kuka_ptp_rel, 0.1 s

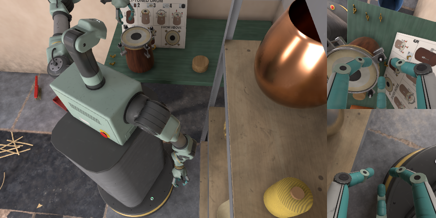R joints 17 19 -109 38 -134 46 117, 88 -314 333, -34 -25 -91, -28 95 -15, 36, tips 0 -26 146, 22 13 147, -22 13 147. L joints 108 46 -99 81 -118 117 64, 552 329 1036, 0 0 -100, 36 93 0, 44, tips 0 30 147, 26 -15 147, -26 -15 147. Torso joints 338. Base. Camera -249 -478 1839, 43 31 -85, 53 -85 -4

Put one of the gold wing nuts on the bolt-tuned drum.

R: GRIP(35.8)
L: GRIP(94.0)
L: SET_thumb({thumb_x 0.0, thumb_y 18.1, thumb_z 0.1})
L: SET_index({index_x 14.9, index_y -8.3, index_z 0.2})
L: SET_middle({middle_x -14.7, middle_y -8.8, middle_z 0.2})
